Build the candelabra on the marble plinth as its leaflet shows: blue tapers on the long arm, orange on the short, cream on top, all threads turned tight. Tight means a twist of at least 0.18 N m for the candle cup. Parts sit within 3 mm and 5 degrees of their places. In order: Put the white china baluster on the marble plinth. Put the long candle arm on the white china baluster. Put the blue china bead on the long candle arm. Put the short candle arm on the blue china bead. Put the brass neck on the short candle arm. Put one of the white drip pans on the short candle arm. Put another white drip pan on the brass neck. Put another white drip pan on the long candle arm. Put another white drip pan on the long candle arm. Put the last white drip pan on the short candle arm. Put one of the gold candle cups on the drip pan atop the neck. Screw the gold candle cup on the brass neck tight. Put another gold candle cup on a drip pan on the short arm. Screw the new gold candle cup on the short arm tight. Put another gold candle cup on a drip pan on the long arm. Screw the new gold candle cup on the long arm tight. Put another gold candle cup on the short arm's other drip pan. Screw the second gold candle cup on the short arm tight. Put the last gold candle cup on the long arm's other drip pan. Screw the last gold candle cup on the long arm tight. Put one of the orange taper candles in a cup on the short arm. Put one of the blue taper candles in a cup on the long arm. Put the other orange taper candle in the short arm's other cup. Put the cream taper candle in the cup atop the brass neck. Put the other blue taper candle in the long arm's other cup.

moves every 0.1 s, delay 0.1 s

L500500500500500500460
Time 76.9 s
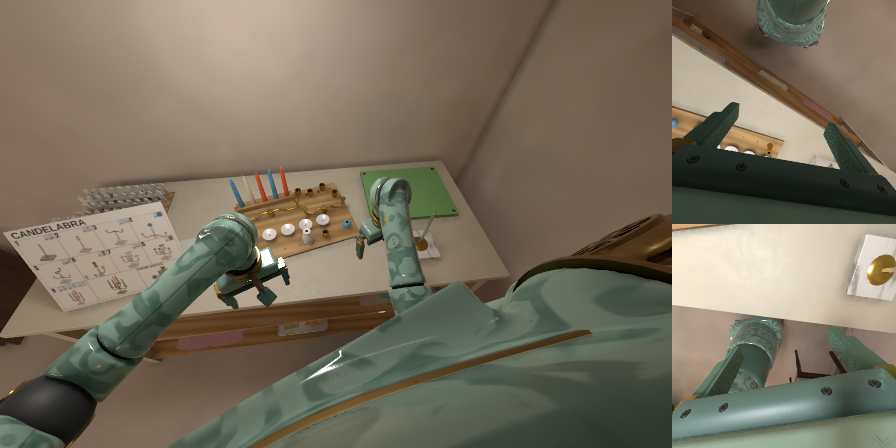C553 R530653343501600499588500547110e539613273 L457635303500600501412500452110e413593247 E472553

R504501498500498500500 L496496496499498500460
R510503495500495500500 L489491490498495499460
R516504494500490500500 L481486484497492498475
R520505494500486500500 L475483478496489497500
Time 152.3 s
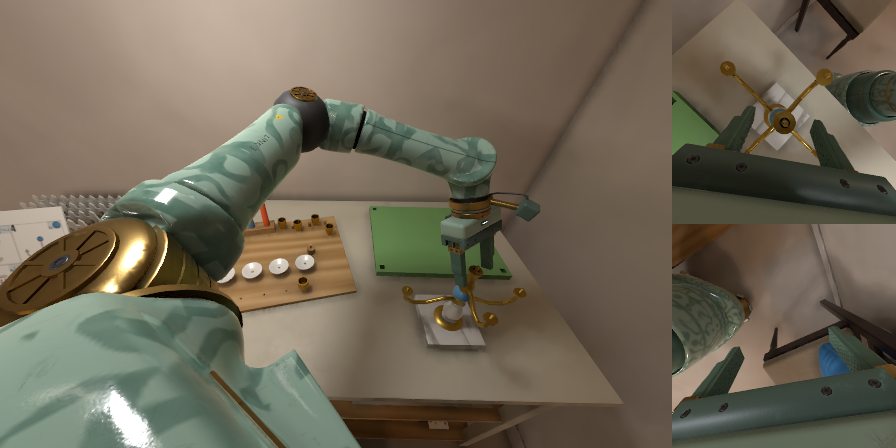C541 R611658191500600499597500475110e545618168 L569596325523590463415500447072e485531348 E550541

L475483513
L463490518500499500500
L454499519500498500500
L450505518500498501500
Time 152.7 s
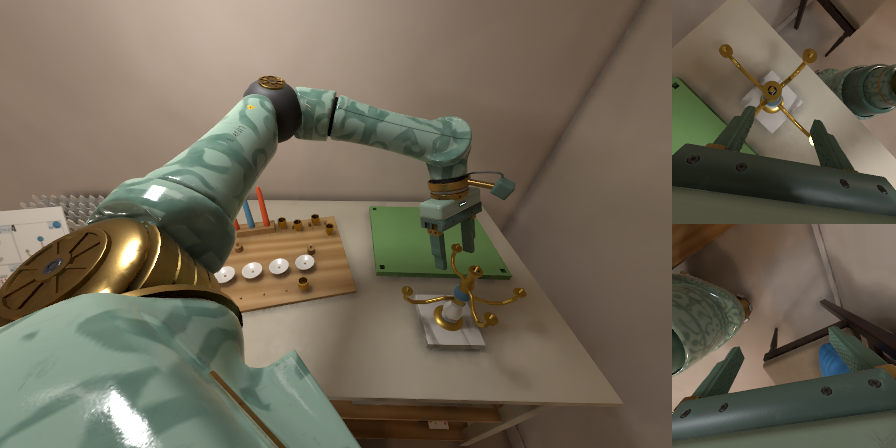C541 R611658191500600500597500475110e545618168 L554592331524590463416501446072e470530351 E550541

L449508517500497501500
L449510515500497501500
L449511514500497501500
L449512513500496500500
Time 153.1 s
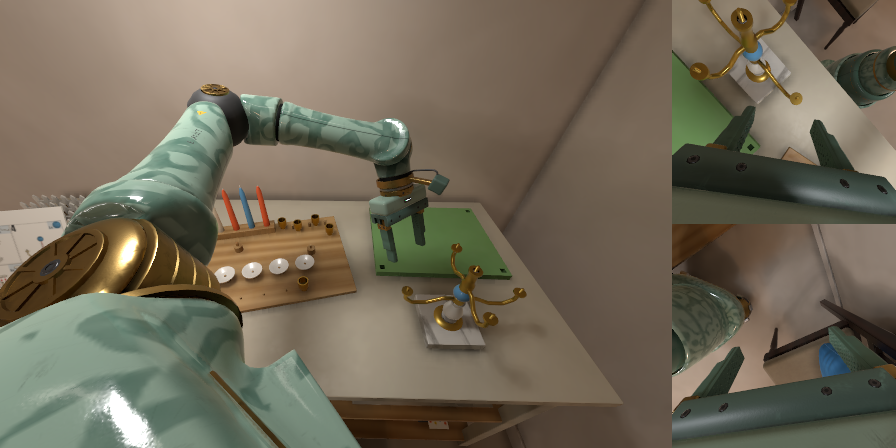C541 R611658191500600500597500475110e545618168 L535595337525590465418500442072e453532351 E550541

L449513513500496500500
L448514512499496501500
L449514511500495501500
L449513510500495501500
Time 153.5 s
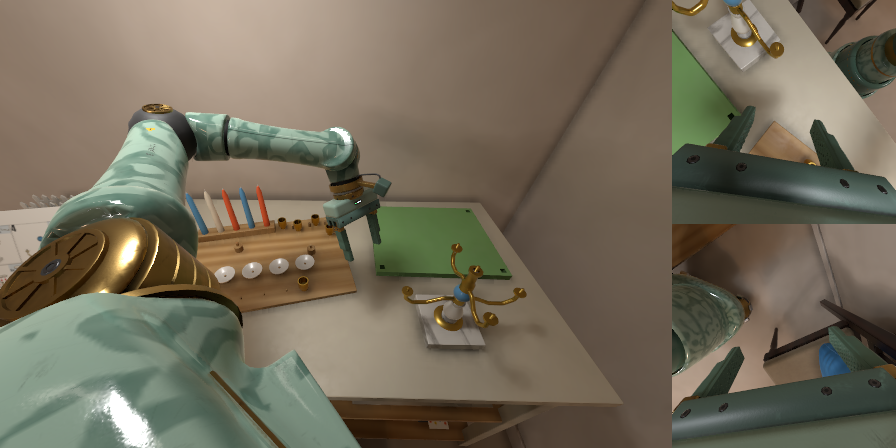C541 R611658191500600500597500475110e545618168 L511601343529590467423501436072e426539344 E550541

L448513509500495501500
L448514508500495501500
L448514508500495501500e464514469
L448513508500495501500e466515467
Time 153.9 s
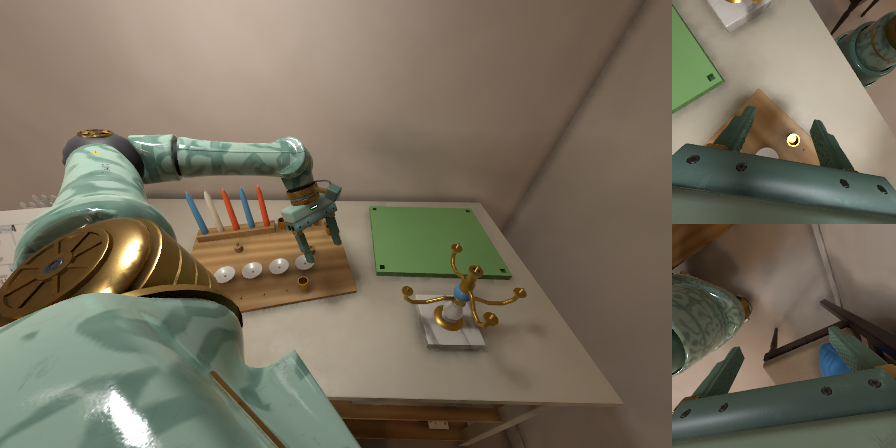C541 R611657191500600500597500475110e545618168 L489607347531590469428501430072e408545331 E550541

L448513507500495501500
L448514506500495501500
L448514506500495501500
L447513505500495501500e480508468
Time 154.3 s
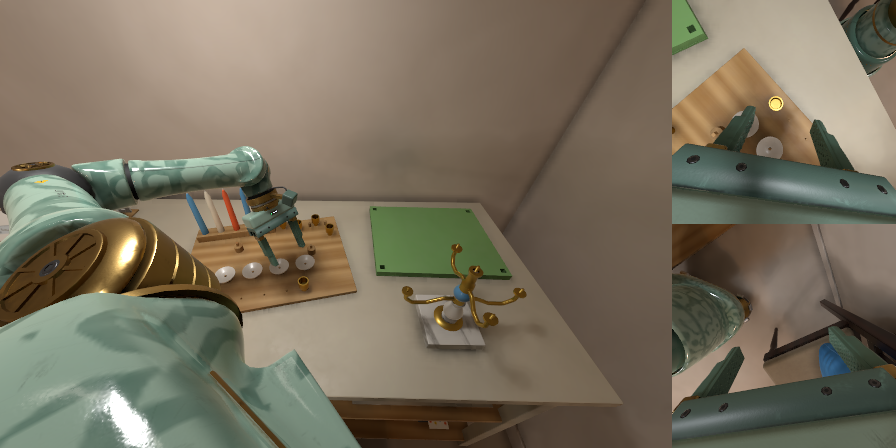C541 R611658191500600500597500475110e545618168 L469612350533590471433501426072e399549320 E550541

L447512504500495501500e483508469
L447512503500495501500e486508471
L447512503500496501500e489507474
L447512502500496501500e491504477
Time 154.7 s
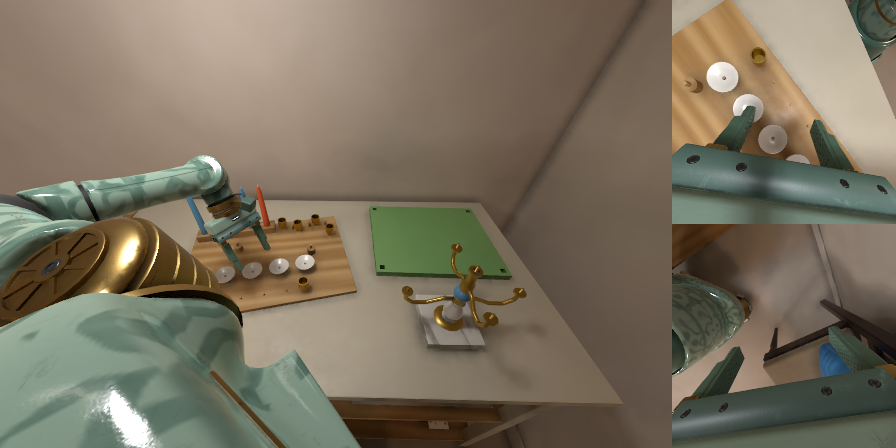C541 R611658191500600500597500475110e545618168 L444618351534590474439500421072e390553304 E550541

L448511501500496501500e493502481
L448511500500497501500e495504484
L449510500501498501500e496505485
L453509499501498501500e497504488
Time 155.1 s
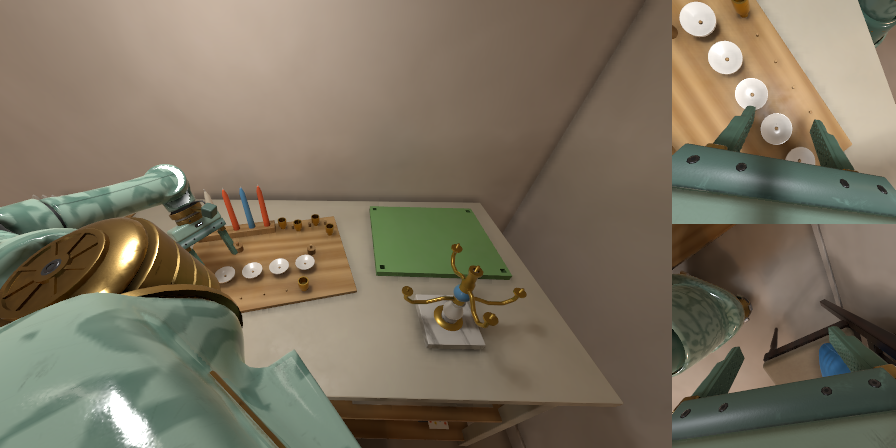C541 R611658191500600500597500475110e545618168 L424623351535590475443500418072e388554298 E550541

L459508498e499505494
L468507499
L476506499
L484504499
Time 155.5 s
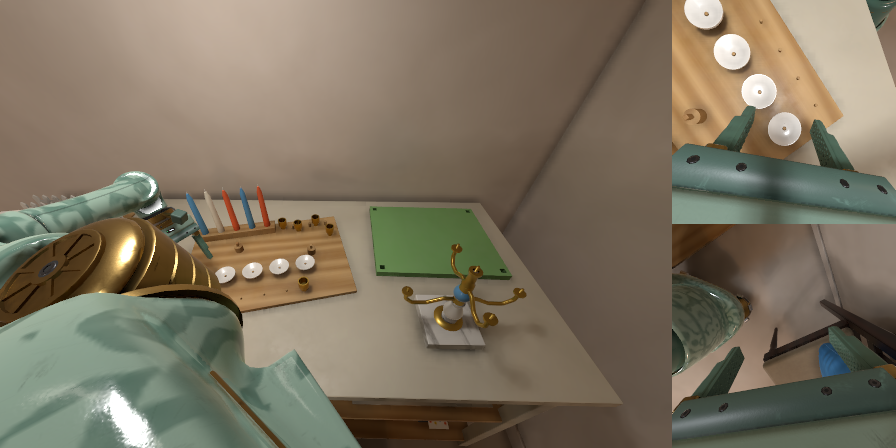C541 R611658191500600499597500475110e545618168 L408626351535590476444500417072e388557294 E550541

L493502499
hold
hold
hold
L500508500
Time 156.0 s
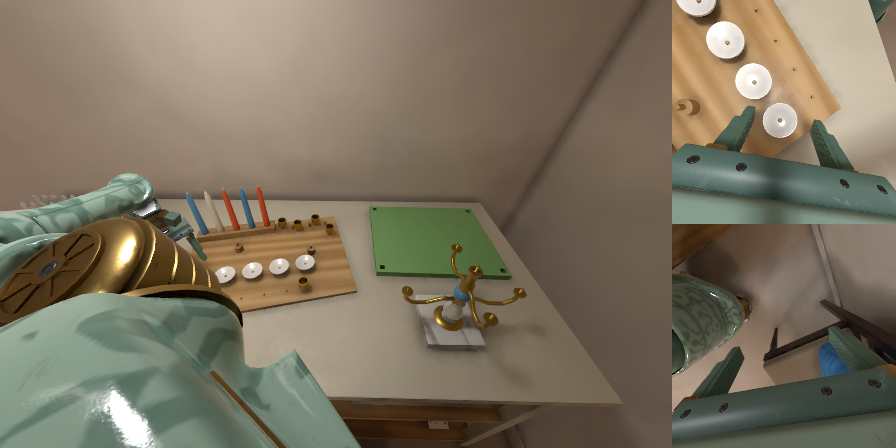C541 R611658191500600499597500475110e545618168 L405627350535591476444500417072e387557294 E550541

L499518501
L499524501e505515505
L499525501e506518504
L499521500500500500500
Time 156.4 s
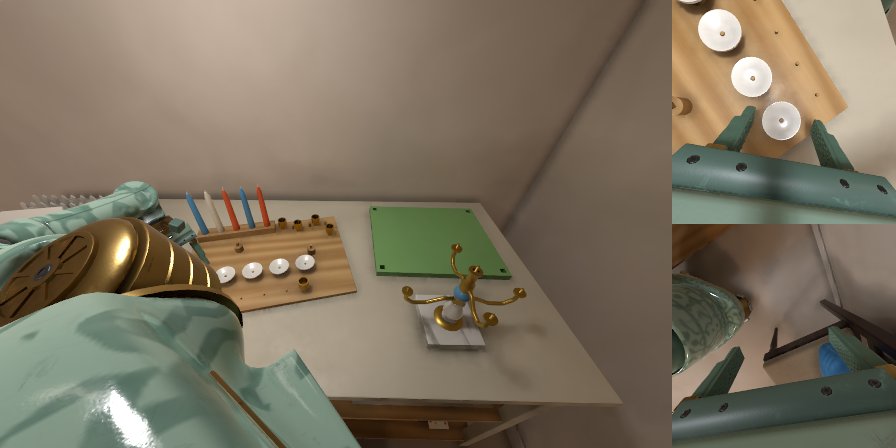C541 R611658191500600499597500475110e545618168 L405635351535591476444500417072e390563296 E550541

L500516500
L500509500
hold
hold
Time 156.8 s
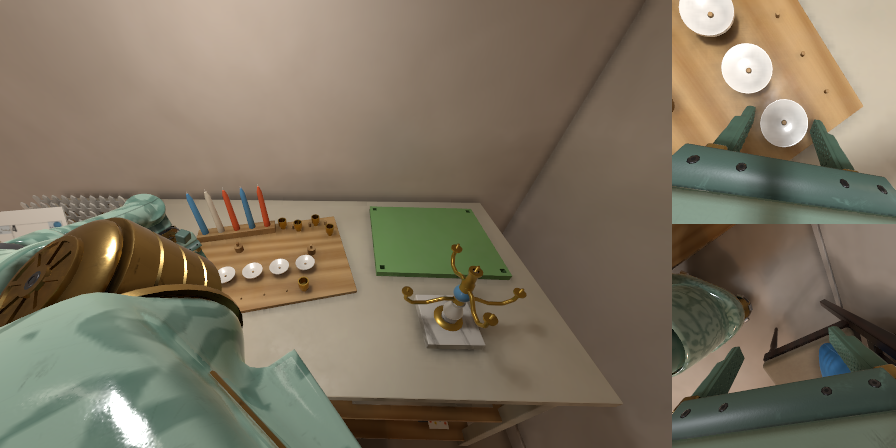C541 R611658191500600499597500475110e545618168 L405641351535590476444500417072e391565297 E550541

hold
L500499499500500500479
hold
L500500500
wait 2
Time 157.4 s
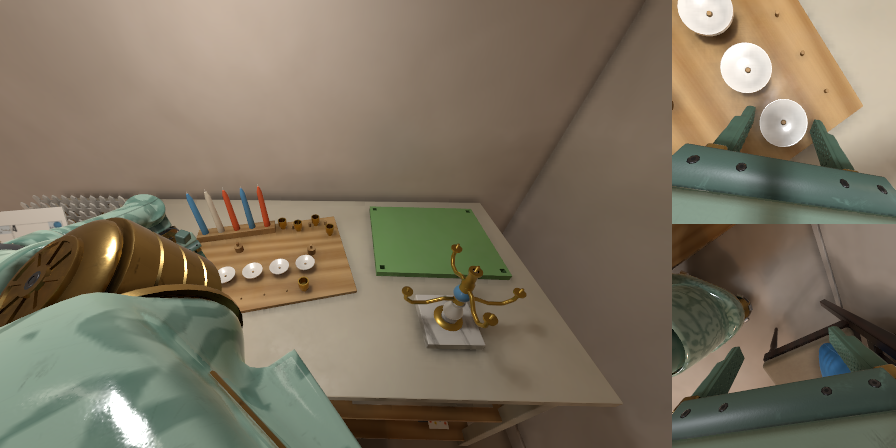C541 R611658191500600499597500475110e545618168 L405641351535591476444500417072e391565297 E550541

hold
hold
hold
L501494500
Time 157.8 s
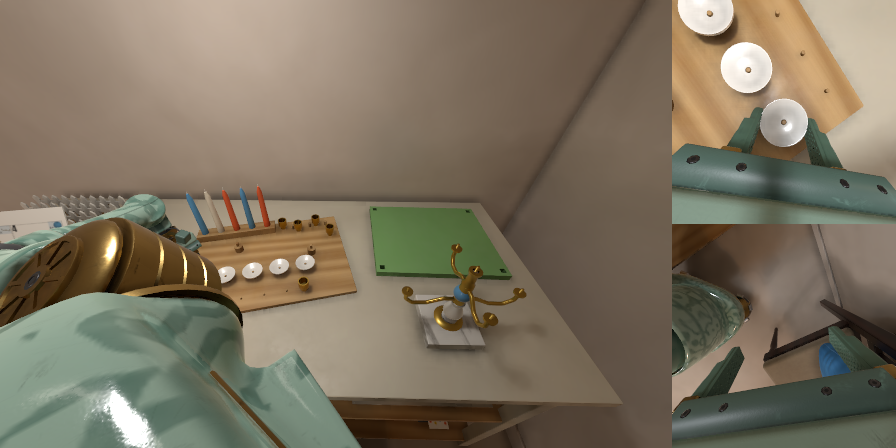C541 R611658191500600499597500475110e545618168 L405641351535591476444500417054e391565297 E550541

L504485499
L512478498500501500500
L525475496500503500500e495488495
L536474494500504500500e496489497
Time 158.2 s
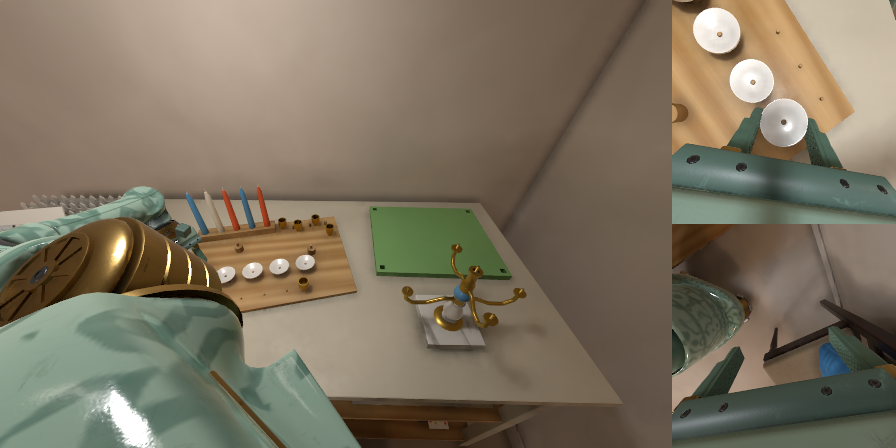C541 R611658191500600499597500475110e545618168 L411633350534591476442500418054e389560295 E550541

L542473492500505500500e496486498
L545473491499506499500e498487504
L547474491499506499500e500488509
L548475491499507499500e501488512
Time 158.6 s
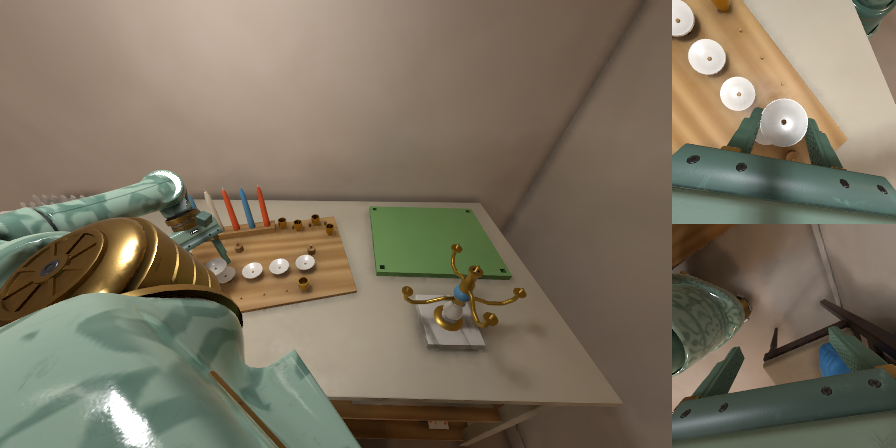C541 R611658191500600499597500475110e545618168 L429621346532591473436500423054e387554295 E550541

L549476491500508499500e503489517
L549477491500508499500e505492521
L549478490499508500500e508493525
L549479490499508499500
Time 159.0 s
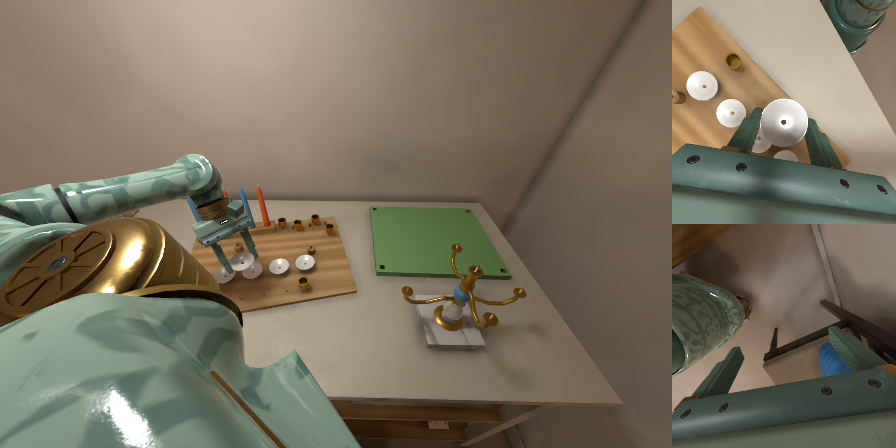C541 R611658191500600499597500475110e545618168 L448613343529591470428500430054e389551301 E550541

L550480489499509499500
L550481489500509499500
L550483489500509499500e523495536
L550483489500509499500e527496537
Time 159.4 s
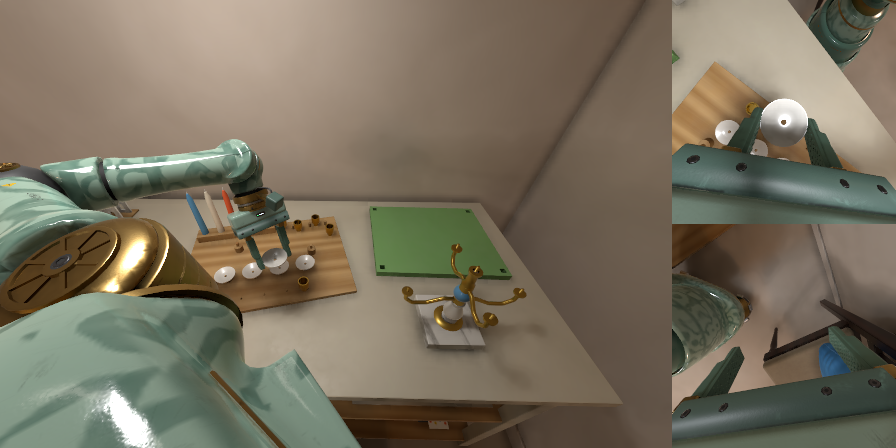C541 R611658191500600499597500475110e545618168 L472603338524591465419499442054e398546319 E550541

L550484489500508500500
L551485488500508500500
L551487487499508499500
L551488487499507499500
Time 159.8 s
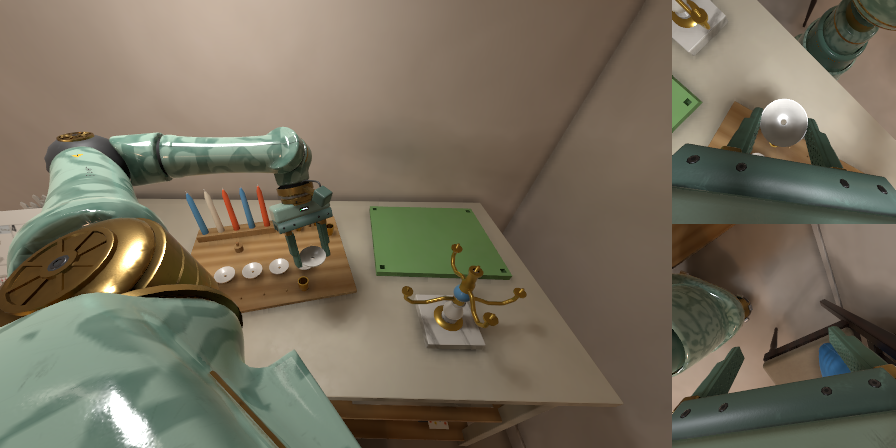C541 R611658191500600499597500475110e545618168 L491598333519591463412499452054e409543332 E550541

L551489488500507499500
L552490488500506499500
L552491487500506499500e553487522
L552492487500505499500e555485517
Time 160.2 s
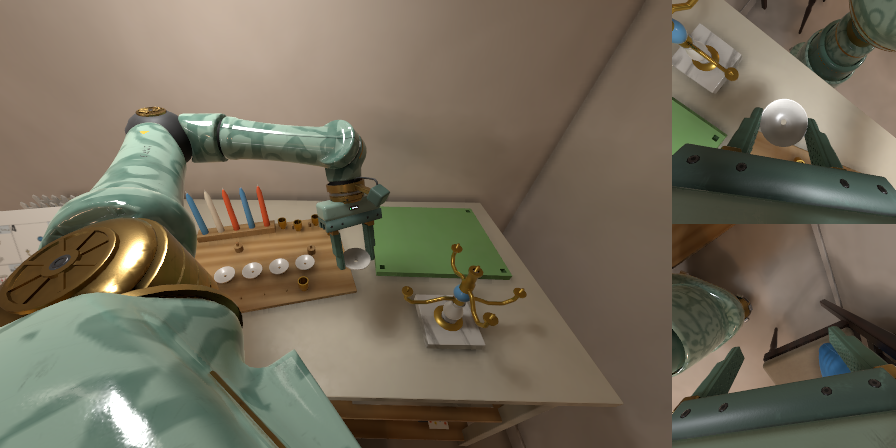C541 R611658191500600499597500475110e545618168 L516593327515591460407499462054e436537348 E550541

L553493487500504499500e556490513
L553496486e555493508
L553497486501501499500
L552498486
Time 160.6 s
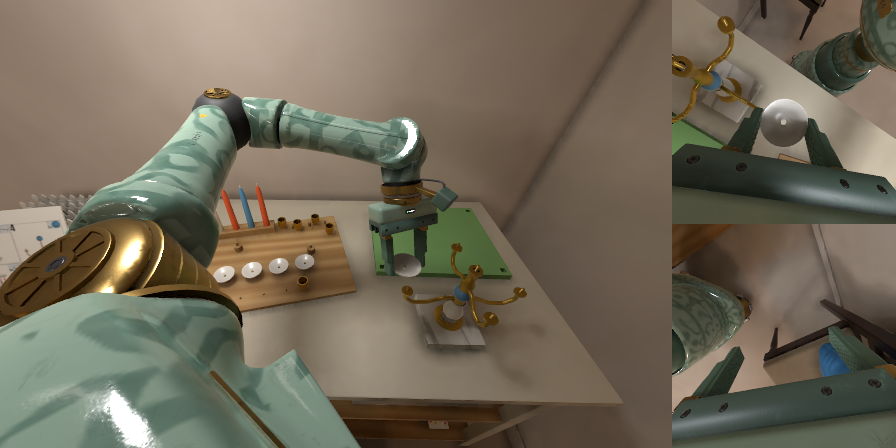C541 R611658191500600499597500475110e544618168 L539591321513591460406499467054e460533352 E550541

L550501486
L546502487
L540503488
L532504490
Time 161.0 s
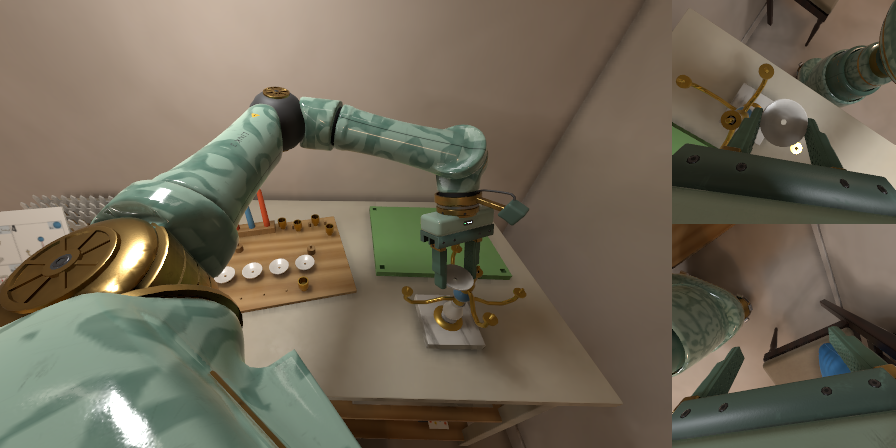C541 R611658191500600499597500475110e544618168 L559592315513591460406499467054e481533349 E550541

L523505493
L515504496
hold
L501500500
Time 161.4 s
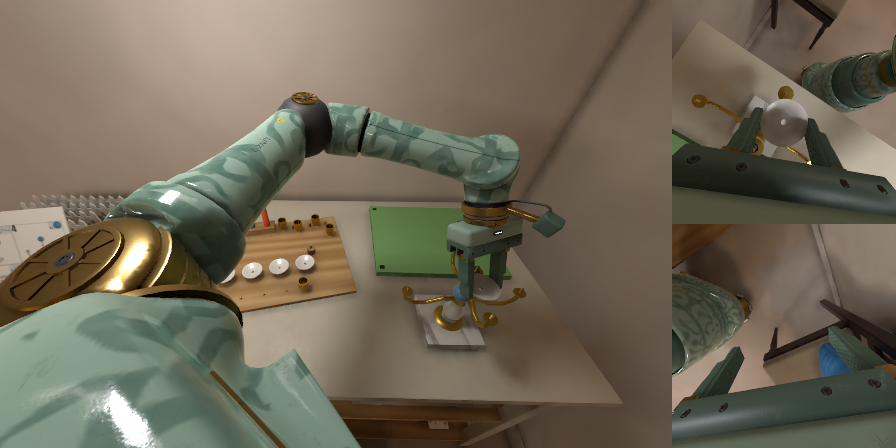C541 R611658191500600499597500475110e544618168 L566593312513591460406499467054e488534348 E550541

hold
hold
hold
L503501491
L506502481
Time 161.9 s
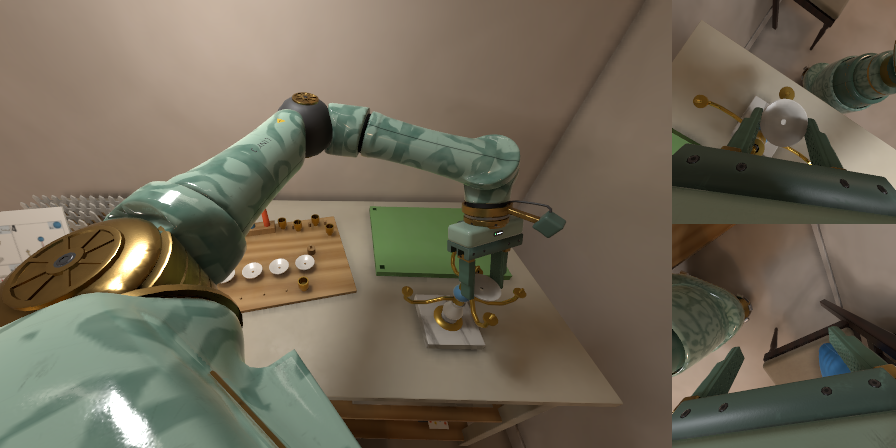C541 R611658191500600499597500475110e545618168 L566594312514591460406500466054e489534347 E550541

L507504479
L506504483500499499500
L503505489
L501505495
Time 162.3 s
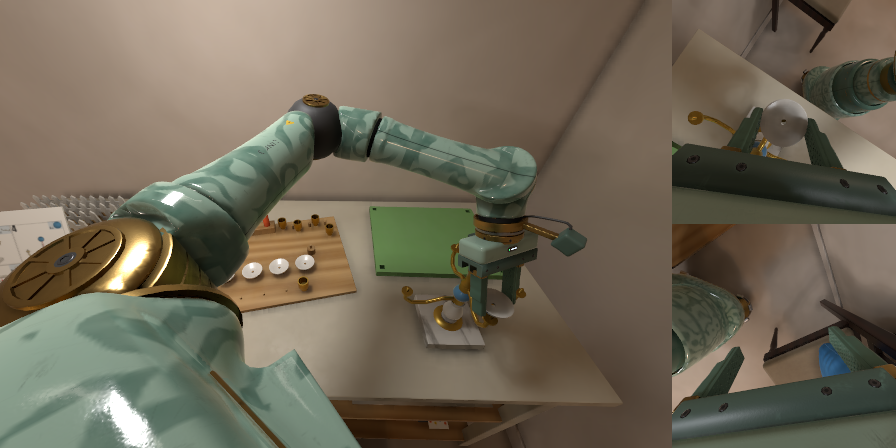C541 R611658191500600499597500475110e544618168 L569595304515591460406500466054e492535346 E550541

L500503498499500500500
hold
hold
hold
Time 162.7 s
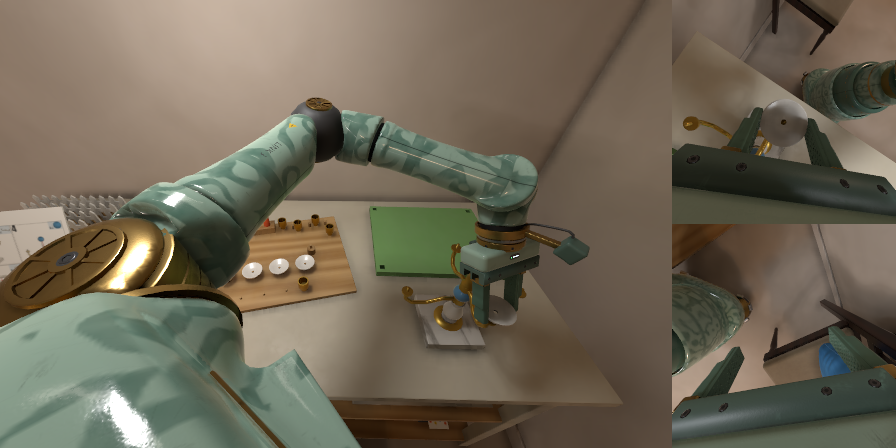C541 R611658191500600499597500475110e545618168 L569597303515590459406500466054e493536346 E550541

L500501500
L500503499
L500506499
L499508500
L499509500
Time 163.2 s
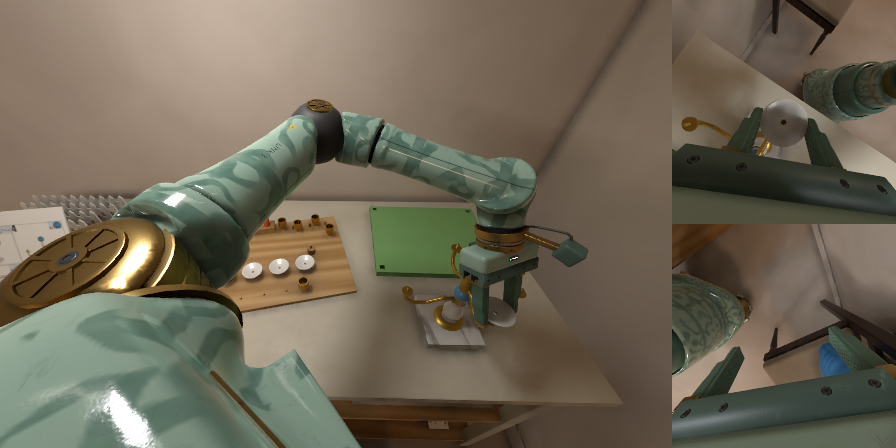C541 R611658191500600499597500475110e545618168 L569598303515590459406500466054e493536346 E550541

L499508499
L500504499
hold
hold
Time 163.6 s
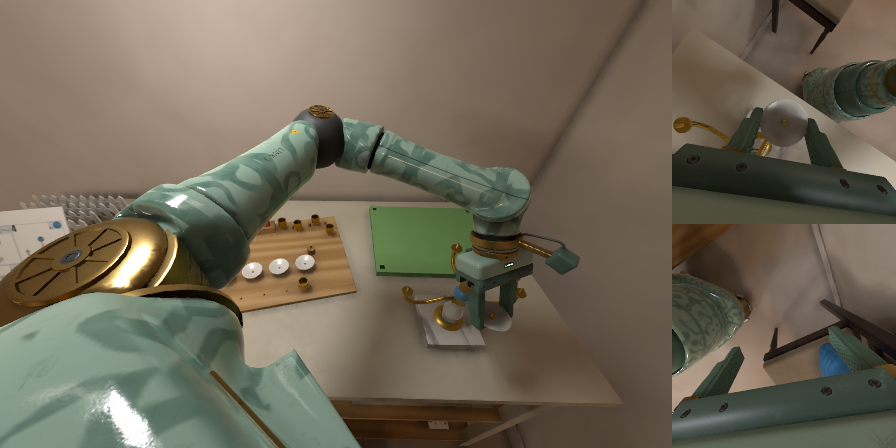C541 R611658191500600499597500475110e545618168 L569601303515590459406500466054e493538346 E550541

L500500500500500500520
hold
hold
hold
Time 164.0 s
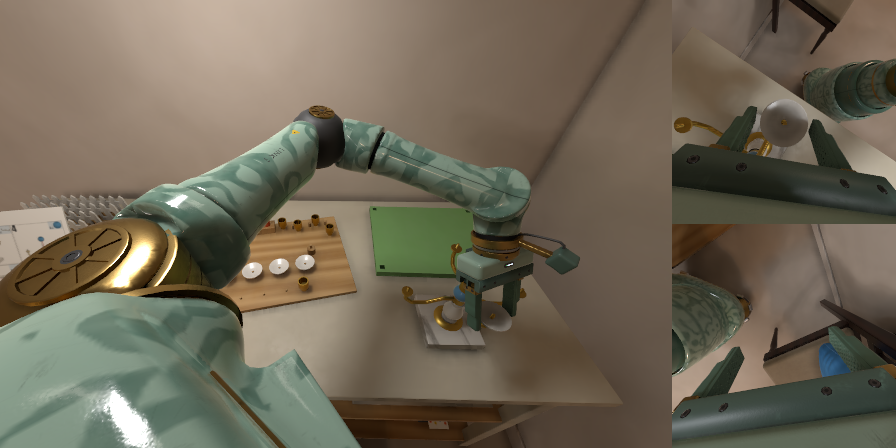C541 R611658191500600499597500475110e545618168 L569601303515590459406500466074e493538346 E550541

L499498500
L497490502
L493483505
L481484512
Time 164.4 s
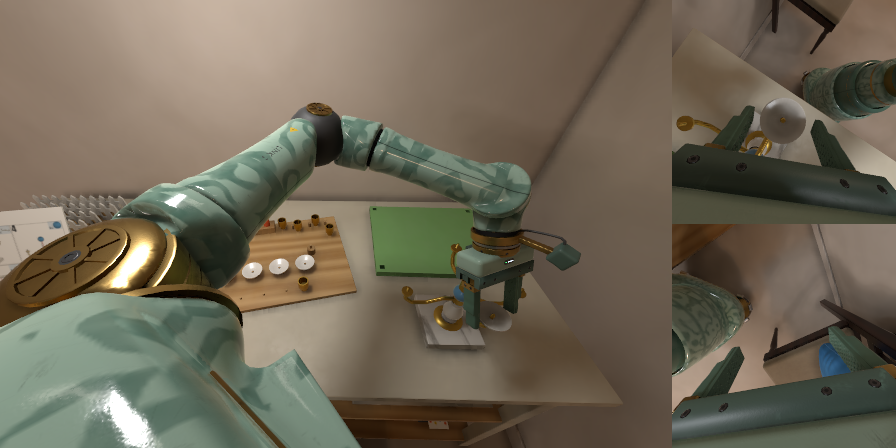C541 R611658191500600499597500475110e544618168 L568598304515590459406500466074e491536346 E550541

L468490518
L459496523
L453500523500499501500
L452503523500496501500
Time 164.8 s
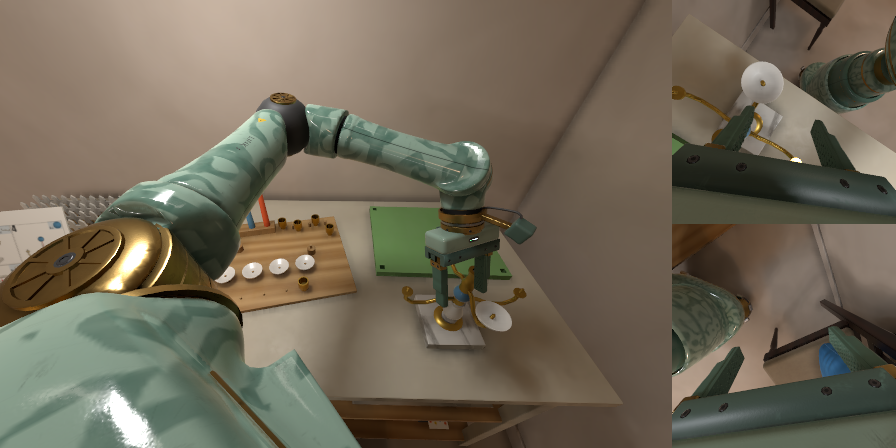C541 R611658191500600500597500475110e545618168 L551595313515590460406500465074e473535351 E550541

L452504522500494500500
L451506521500493500500
L451507521500492501500
L451508520500492501500
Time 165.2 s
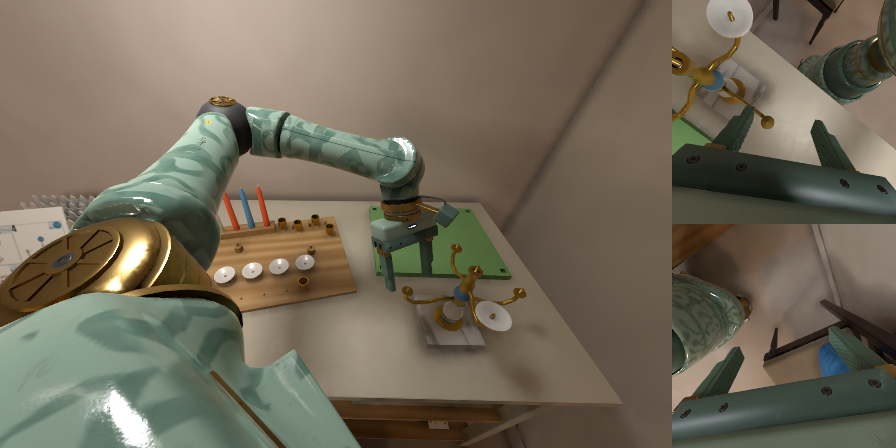C541 R611658191500600500597500475110e545618168 L531598322520590462411501455074e449537351 E550541

L451509519500491501500
L451510519500490501500
L451510519500490501500
L451511518500490501500
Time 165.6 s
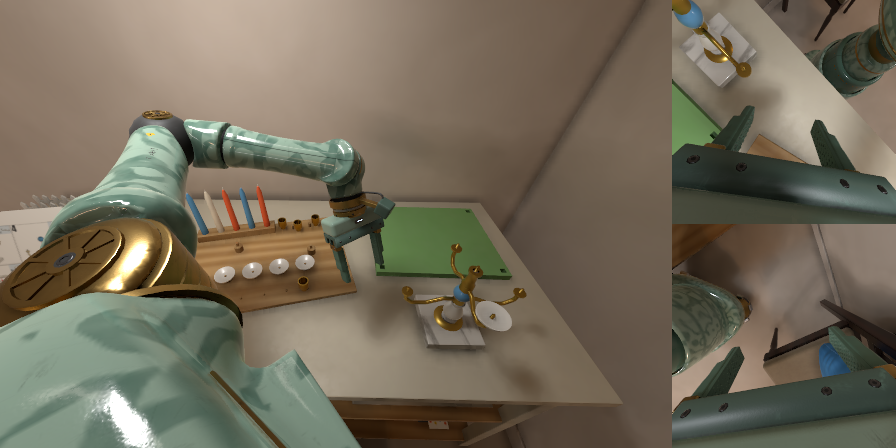C541 R611658191500600500597500475110e545618168 L512601330525590465417501444074e430540346 E550541

L451512517500489501500
L450512517500488501500
L450512517500488501500e461508464
Re502502497 L451512516500489501500e465509463
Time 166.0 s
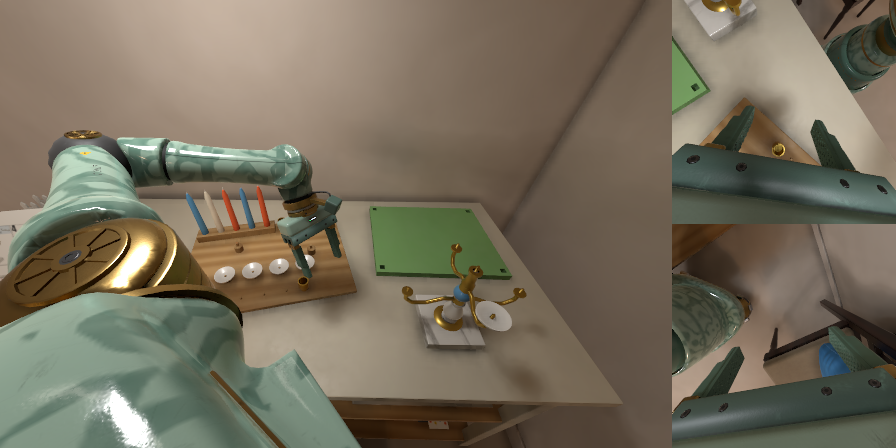C541 R611658191500600500597500475110e545618168 L491606337530590469428500431074e410543333 E550541

L451512516500489501500e468508464
L451513515500489501500e473505464
L451514514500489501500e478505466
L451514514500489501500
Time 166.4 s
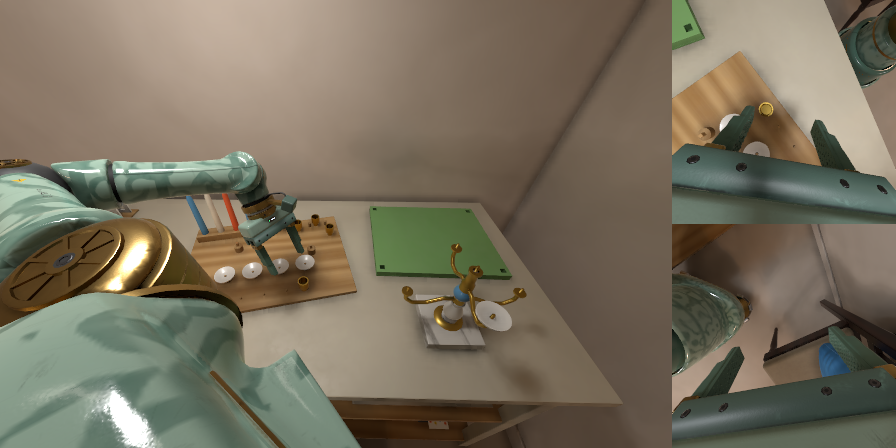C541 R611658191500600500597500475110e545618168 L470612344535590474441500420074e396546317 E550541

L451514514500490501500
L450515513500491500500e488504474
L451515512501492500500e491508477
L453515512501492501500e494506483
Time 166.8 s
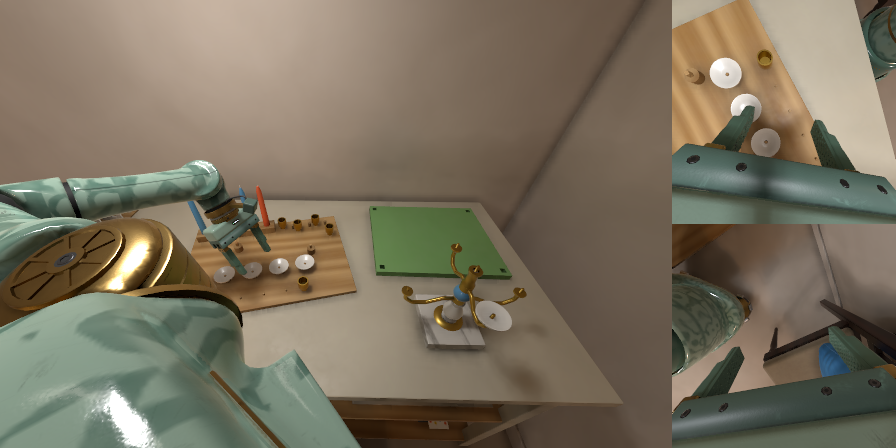C541 R611658191500600500597500475110e545618168 L446619350539590480454500411074e389549301 E550541

L455515511500493501500e496504488
L460514508500495501500e498506492
L466512506501496501500
L475510505
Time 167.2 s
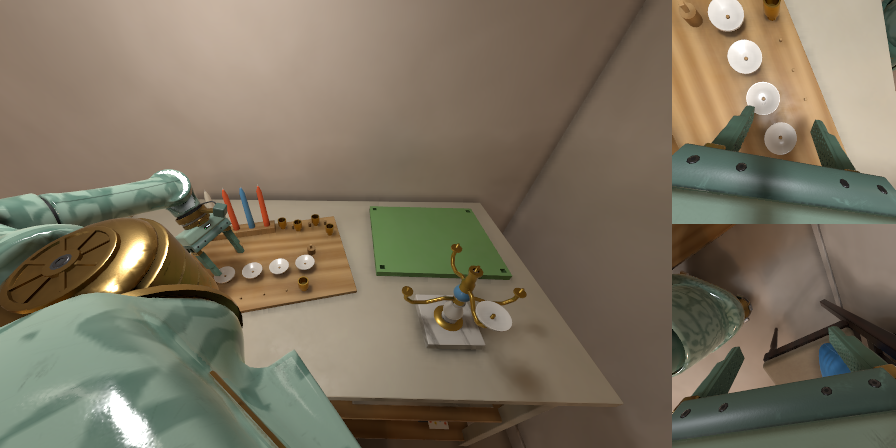C541 R611657191500600500597500475110e545618168 L428625354539590484462500407074e387551297 E550541

L483509503
L491505502
hold
hold
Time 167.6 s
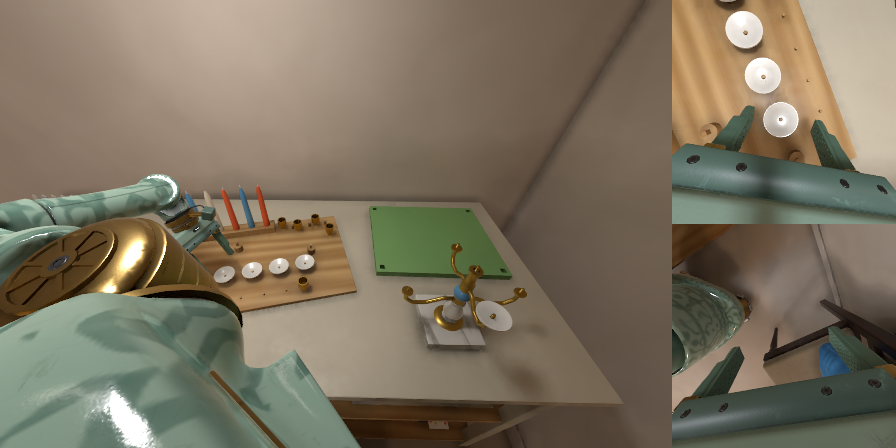C541 R611657191500600499597500475110e545618167 L423627355539591484463500407074e388552297 E550541

hold
L500509500
L500518499
L500522499e504514505
L499523499e504514505
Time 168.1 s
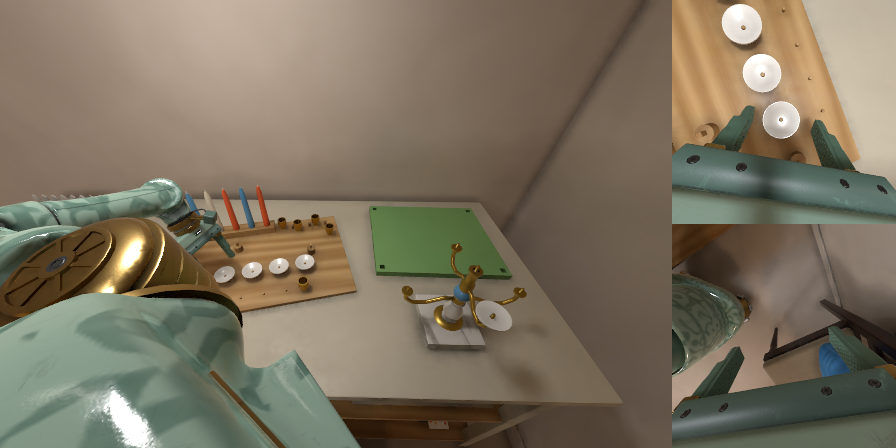C541 R611657191500600499597500475110e545617168 L423633354539591484462500407074e388555298 E550541

L499521500500500500500e504512504
L500516500
L500508500
hold
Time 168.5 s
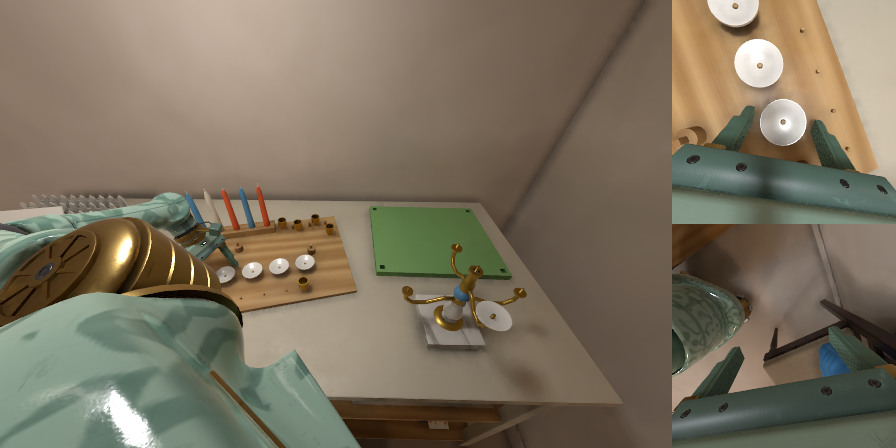C541 R611658191500600499597500475110e545618168 L423641354539591483462499407074e390559300 E550541

hold
hold
L501499500500500500477
hold
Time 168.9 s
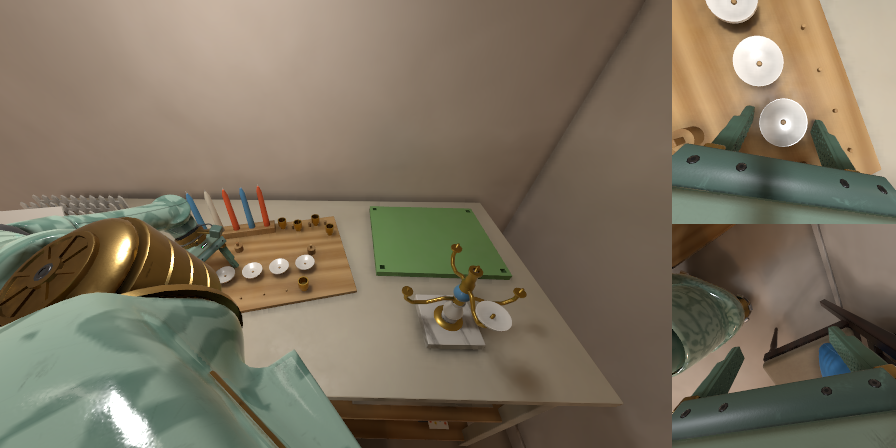C541 R611658191500600499597500475110e545618168 L423641354539591484462500407059e390559300 E550541

L500500500
hold
L501494500
L502484499
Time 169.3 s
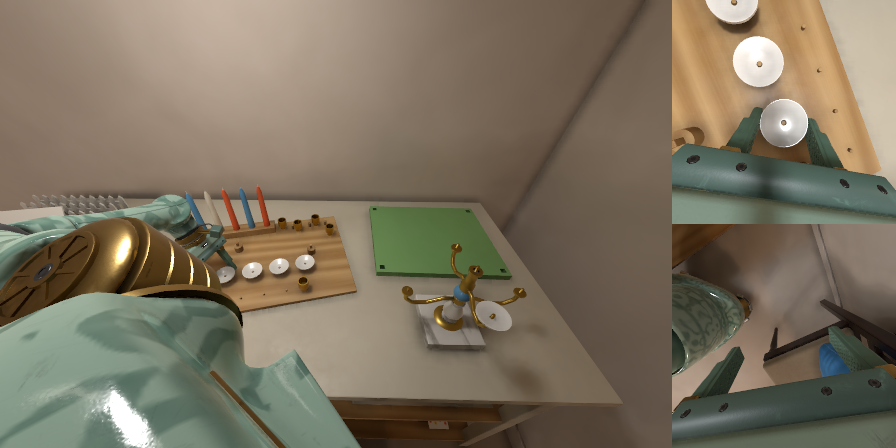C541 R611658191500600499597500475110e545618168 L423641354539591484462500407055e390559300 E550541

L511477497
L525475495e497488499
L537477494e499492502
L545478492e500492505
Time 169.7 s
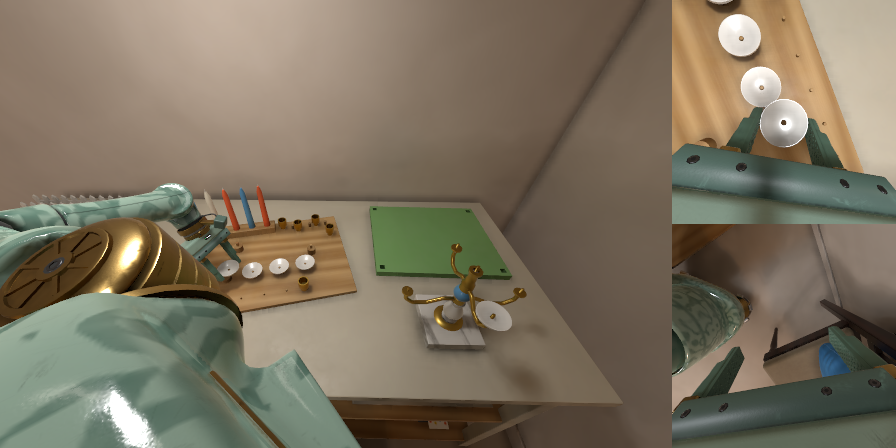C541 R611658191500600499597500475110e545618168 L431631353539591484462500407055e388554298 E550541

L549479491499502500500e502492511
L550480491500505499500
L550482491500506499500
L550482491499507500500e512494527
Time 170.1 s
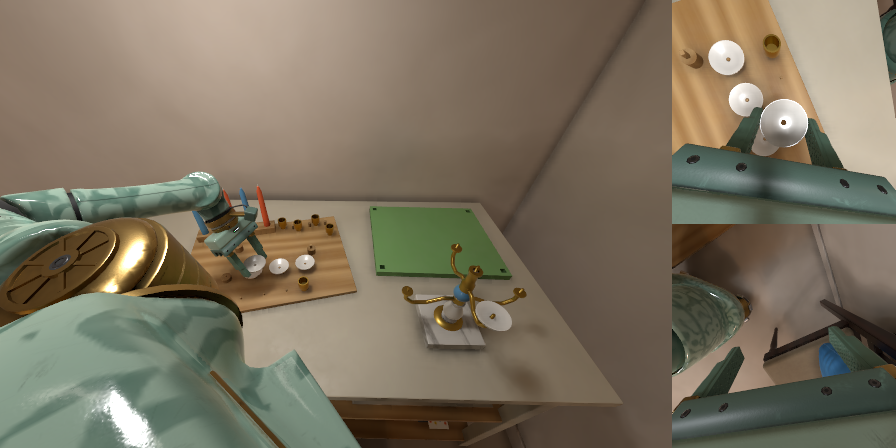C541 R611658191500600499597500475110e545618168 L452623350538591482458500409055e389550303 E550541

L551482491499508500500e515496530
L551483491500509499500e519496533
L550483492500510499500e523493536
L550483492500511499500e527492537
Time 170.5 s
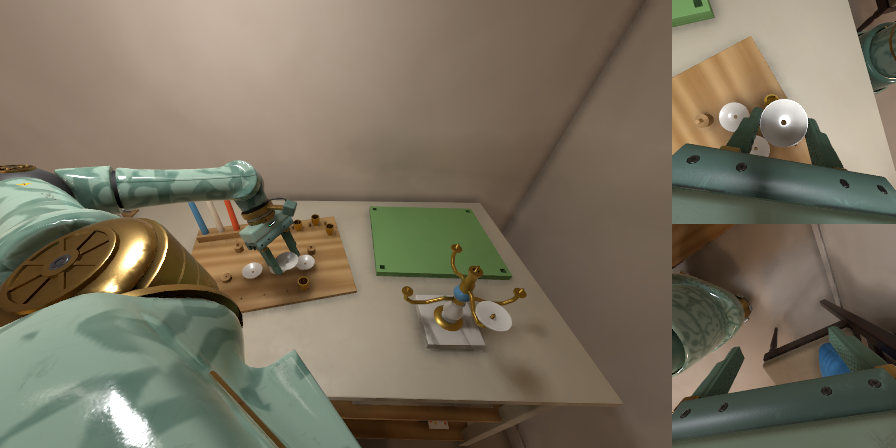C541 R611658191500600499597500475110e545618168 L477614345535591477445499416055e399547320 E550541

L551483491500511499500e532493537
L550483492500511499500
L550483492500511500500
L550483492500511500500
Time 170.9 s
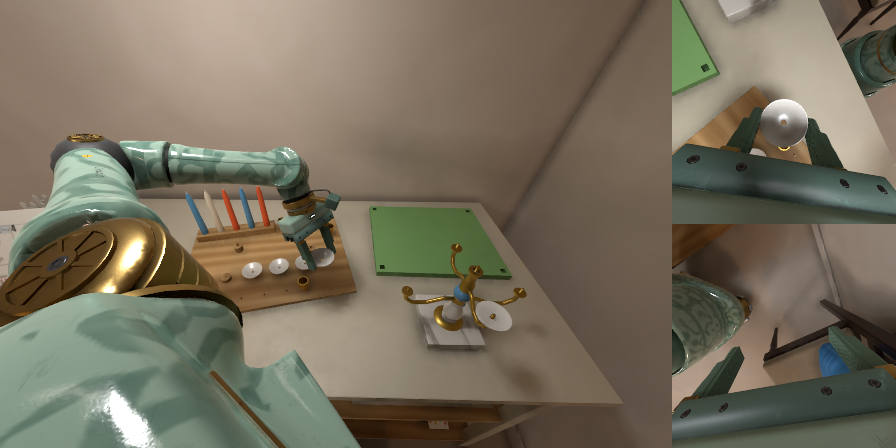C541 R611658191500600499597500475110e545618168 L499607342530591471432499427055e414543337 E550541

L550484492500511499500
L550484493500510499500
L550484493500509499500
L551483493500508499500e551485516
